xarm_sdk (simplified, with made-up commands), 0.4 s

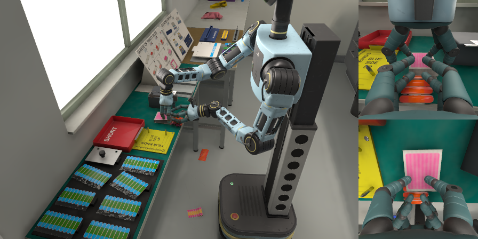R 515 -58 840, 0 0 -100, -12 -99 0, 24, tips 18 -21 131, 19 20 131, -19 57 131, -19 -57 131. L 483 -50 847, 96 -11 -26, -12 -99 0, 13, tips 19 15 131, 19 -15 131, -19 -15 131, -19 15 131. Base. Camera 335 1083 1675, 9 -79 -60, -100 -8 -3
right.set_servo_cartesian([514.8, -57.5, 840.4, 179.8, -0.1, -7.0])
right.set_gripper_position(183)
right.move_thumb(18.4, -20.6, 131.1)
right.move_index(18.6, 19.7, 131.2)
right.move_middle(-18.6, 56.7, 131.2)
right.move_ring(-18.6, -57.1, 130.7)
left.set_servo_cartesian([483.2, -49.8, 846.9, 179.5, -75.0, -6.3])
left.set_gripper_position(101)
left.move_thumb(18.6, 14.9, 131.3)
left.move_index(18.6, -14.6, 131.2)
left.move_middle(-18.6, -14.9, 130.9)
left.move_ring(-18.6, 14.9, 130.7)
base.move(0.0, 0.0, 0.0)

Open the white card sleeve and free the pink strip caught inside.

right.set_servo_cartesian([515.5, -57.9, 838.5, 179.7, 0.0, -7.0])
right.set_gripper_position(189)
right.move_thumb(18.6, -20.9, 131.6)
right.move_index(18.6, 19.6, 131.2)
right.move_middle(-18.6, 56.5, 131.4)
right.move_ring(-18.6, -56.2, 130.6)
left.set_servo_cartesian([483.9, -49.0, 841.2, 179.8, -74.9, -6.5])
left.set_gripper_position(104)
left.move_thumb(18.6, 14.7, 131.1)
left.move_index(18.6, -14.6, 131.5)
left.move_middle(-18.6, -16.9, 131.9)
left.move_ring(-18.6, 16.5, 132.0)
base.move(0.0, -0.1, 0.0)
